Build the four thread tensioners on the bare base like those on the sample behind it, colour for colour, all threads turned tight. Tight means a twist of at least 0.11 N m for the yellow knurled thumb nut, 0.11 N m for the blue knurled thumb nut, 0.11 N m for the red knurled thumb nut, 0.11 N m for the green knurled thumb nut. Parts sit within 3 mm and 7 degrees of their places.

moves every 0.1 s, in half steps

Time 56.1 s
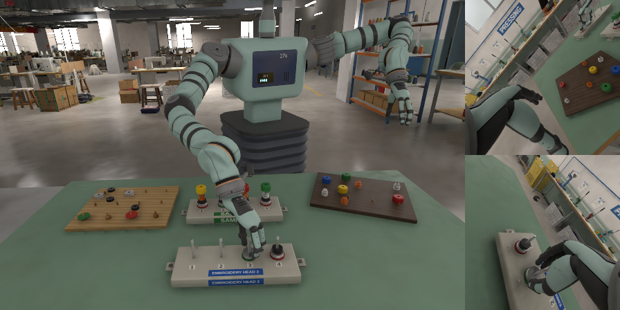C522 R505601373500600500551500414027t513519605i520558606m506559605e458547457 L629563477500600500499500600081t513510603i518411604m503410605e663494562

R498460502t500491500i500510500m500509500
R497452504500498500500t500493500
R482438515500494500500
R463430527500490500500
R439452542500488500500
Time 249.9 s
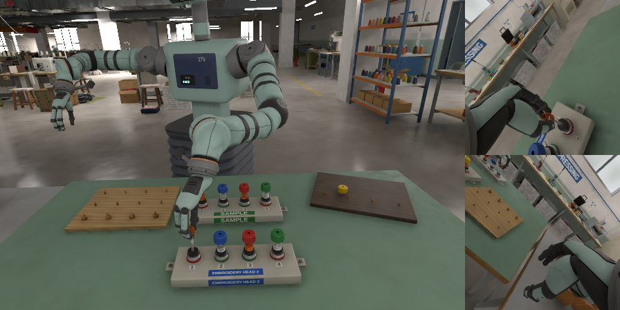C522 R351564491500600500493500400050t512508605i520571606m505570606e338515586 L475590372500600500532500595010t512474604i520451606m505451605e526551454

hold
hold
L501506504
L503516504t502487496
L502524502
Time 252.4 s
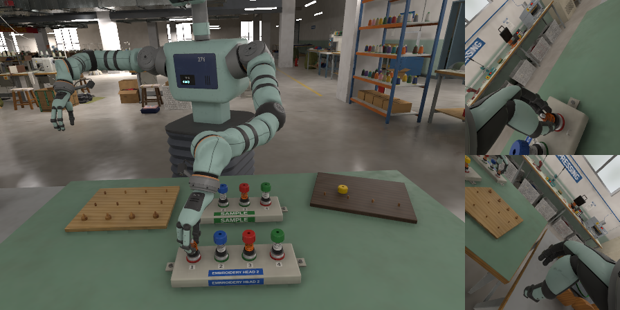C522 R351564491500600500493500400050t512508605i520571606m505570606e338515586 L475599373500600500532500595014t512476605i521451606m505450606e525553455

L505462505t500502500i500497500m500497500
L520444515500502500500t500507499i499489499m500491499
L540434527t501512499i499485499m500487499
L564452542500504500500t501515500i499483500m500484500
L584480555t501510500
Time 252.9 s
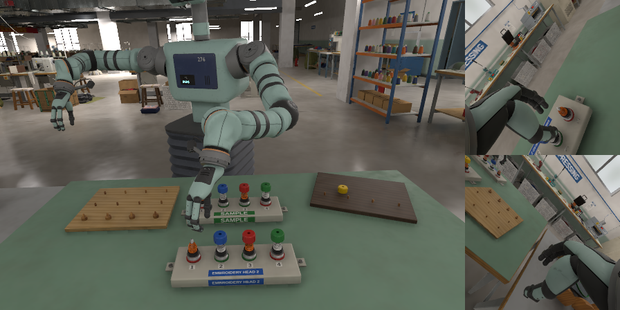C522 R351564491500600500493500400050t512508605i520571606m505570606e338515586 L483586378500600500534500594039t512487604i520436605m505436605e537553457

L591494563502504500500t500505500i500494500
L593498562502504500500
L593498562502504500500
L591498563502504500500
L591498563502504500500
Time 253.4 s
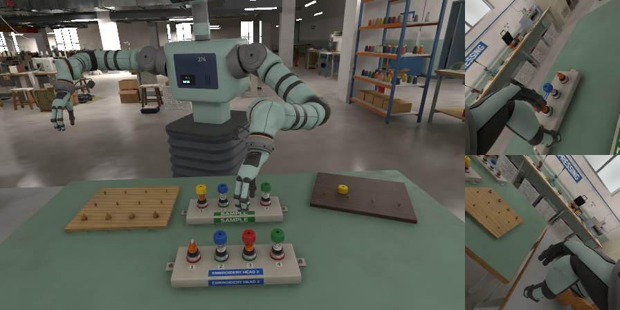C522 R351564491500600500493500400050t512508605i520571606m505570606e338516586 L507586395500600500537500593050t512492604i520430605m505430605e564554472

L591498565502504500500
L591498565500504500500
L593498562500504500500
L591498563502504500500
L591498563502504500500e553470584
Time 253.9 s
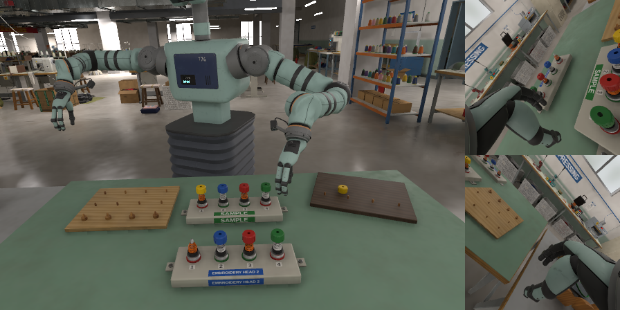C522 R351564491500600500493500400050t512508605i520571606m505570606e338516586 L532586412500600499541501591050t512492604i520430605m505430605e585545493

L591498563502504500500e544478587
L591500563502504500500e536482588
L591502563500504500500e528486589
L593506562500504500500e518496588
L591518563e509504584
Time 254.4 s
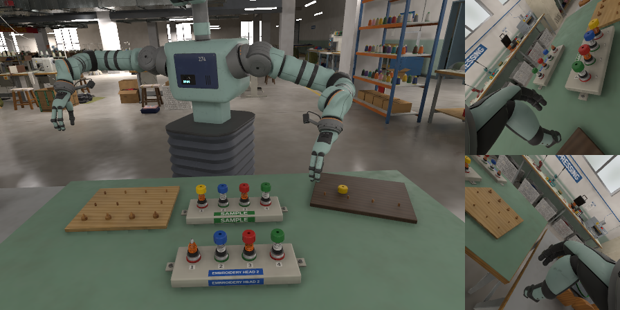C522 R351564491500600500493500400050t512508605i520571606m505570606e338516586 L557587428499600500545501589050t512492604i520430605m505430605e594541517

L587532561502504498500e500514577
L582544556
L575552551500504498500
L558548539
L538536527
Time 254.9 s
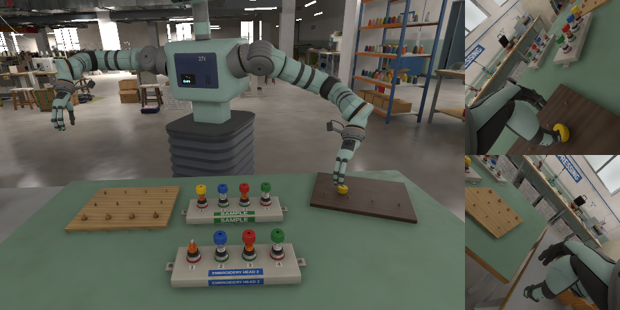C522 R351564491500600500493500400050t512508605i520571606m505570606e338516586 L577599442500600499548501588050t512492604i520430605m505430605e592547534

L520520515502500500500
hold
hold
hold
hold
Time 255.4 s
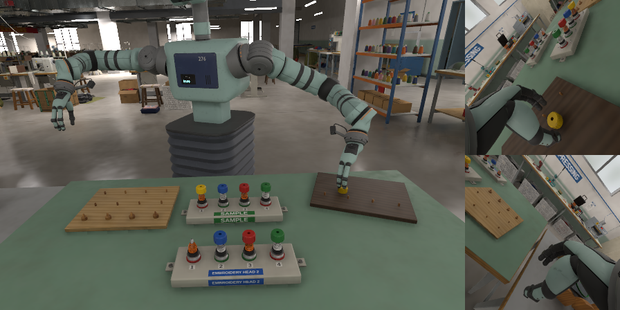C522 R351564491500600500493500400050t512508605i520571606m505570606e338516586 L580602444500600500548500588050t512492604i520430605m505430605e592548535

hold
L498496500
hold
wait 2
L500510500t500494500i500505500m500505500
L498522498
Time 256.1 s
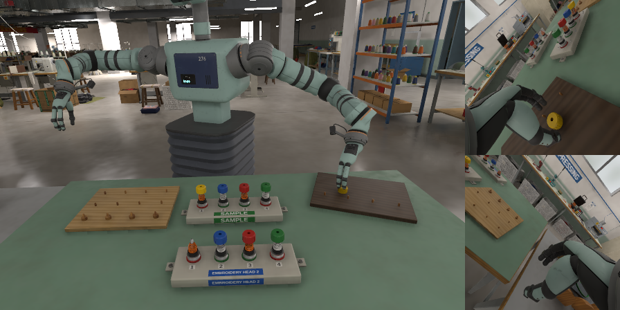C522 R351564491500600500493500400050t512508605i520571606m505570606e338516586 L580603444500600500548500588048t513491604i520431605m505431605e591549535

L498522498i500505500m500505500
L500520500t500496500i500505500m500505500
L500514502t500496500i500505500m500505500
L500504502t500496500i500505500m500505500
Lt500496500i500505500m500505500
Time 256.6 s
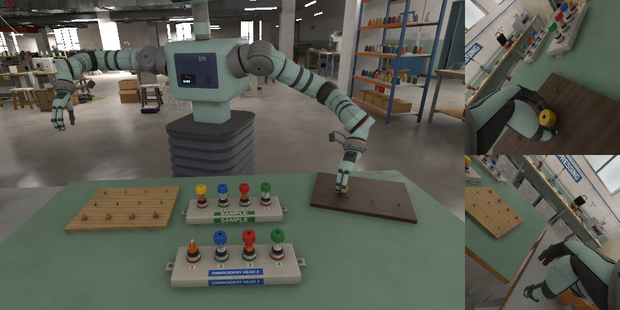C522 R351564491500600500493500400050t512508605i520571606m505570606e338516586 L579608444500600500548500588032t513484604i520439605m505439605e590552534

Lt500496500i500505500m500505500
Lt500496500i500505500m500505500
Lt500496500i500505500m500506500
Lt500501500i500505500m500501500
Lt500499500i500501500m500501499
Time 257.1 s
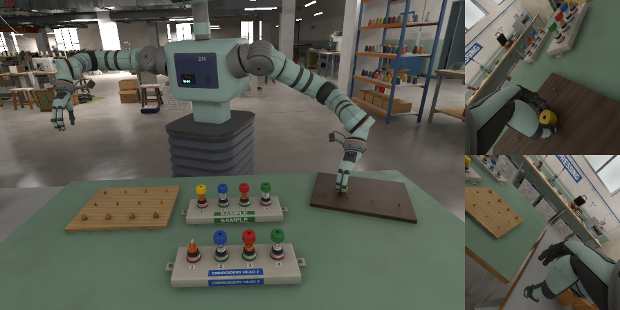C522 R351564491500600500493500400050t512508605i520571606m505570606e338516586 L579608444500600500548500588024t513481605i520446606m505445606e590552534

Lt500493498i499501499m500503498
Lt501487497i499503499m500505498
Lt501486497i499505499m500506498
L500492500i499506498
L500486500m500507497
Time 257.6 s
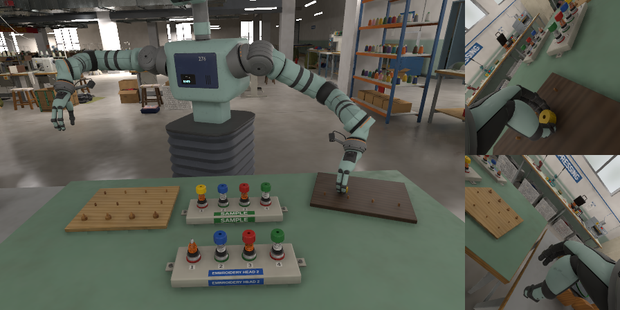C522 R351564491500600500493500400050t512508605i520571606m505570606e338516586 L579607444500600500548500588021t513479604i520446605m505445605e590551534

L500478502
L496466499m500507498
L478444487
L458426473500498500500
L443428463500496500500
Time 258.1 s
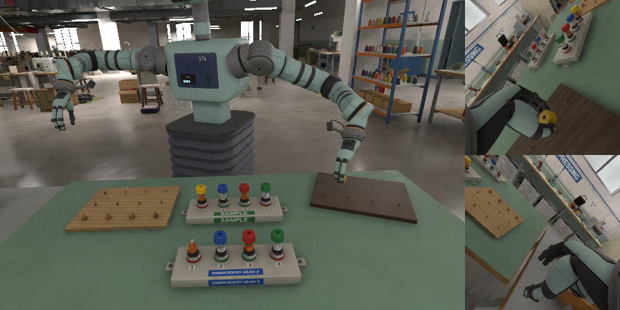C522 R351564491500600500493500400050t512508605i520571606m505570606e338516586 L575595441500600500548500588021t513480604i520446605m506445605e593544532

L431440455500496500500e511474448
L422458448498496502500
L416474443498496502500
L414486443500496500500
L414494443500496500500e483502414
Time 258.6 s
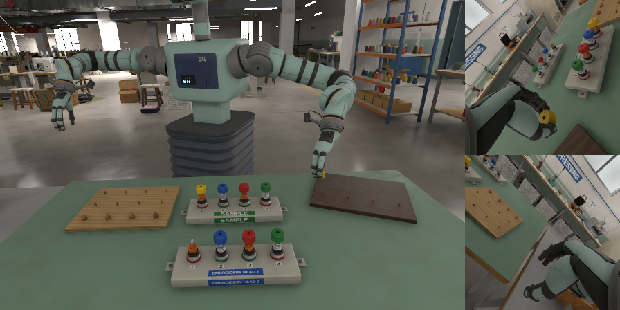C522 R351564491500600500493500400050t512508605i520571606m505570606e338516586 L553586426500600500544499590021t513480604i520446605m506445605e594539513

L414496441e472514413
L414496441498496502500
L412496443
L412498443498496500500
L412498443500496500500
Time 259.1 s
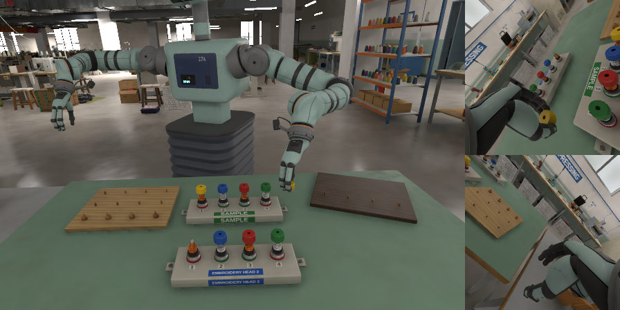C522 R351564491500600500493500400050t512508605i520571606m505570606e338516586 L532586411500600500541500591021t513480604i520446605m506445605e584543489

L412496443500496502500e430540425
L412496443
L410498443498498500500
L410498443498496500500
L410498443
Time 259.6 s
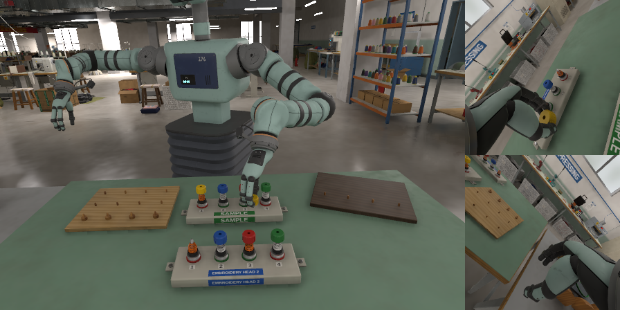C522 R351564491500600500493500400050t512508605i520571606m505570606e338516586 L505586393500600500537500593021t513480604i520446605m506445605e563551469

L412498443498496500500i500504499m499507497
L412500443
L410504443500496500500
L414508447
L430512459498498500500
